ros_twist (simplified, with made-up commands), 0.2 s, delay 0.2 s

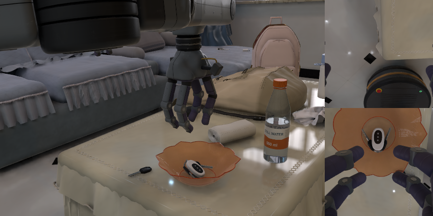R 713 -273 155, 0 0 -100, -100 -1 0, 41, tips 23 -30 176, 22 30 176, -22 30 176, -22 -30 176. L 718 179 304, 0 0 -100, 0 -100 0, 151, tips 22 88 176, 22 -88 176, -22 -88 176, -22 88 176. Camera 146 -775 439, 65 69 -31, 72 -70 -5

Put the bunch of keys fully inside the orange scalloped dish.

finished: true
